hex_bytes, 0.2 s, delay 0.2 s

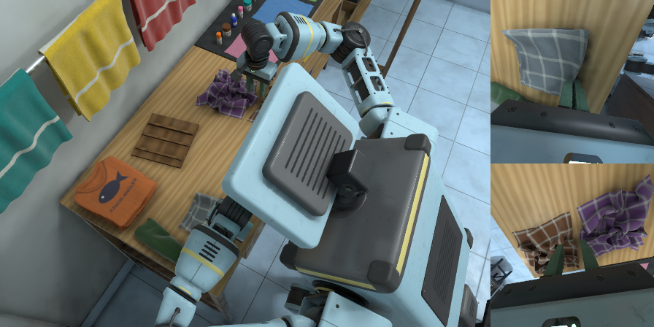R 20 902 756, 0 100 0, -86 0 51, 31. L -74 982 326, -19 98 12, 84 22 -50, 3. Base. Camera 1811, -1 88 48, 100 2 0

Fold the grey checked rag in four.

800800800800800800B787FE81781080B7F97FEF65800800800
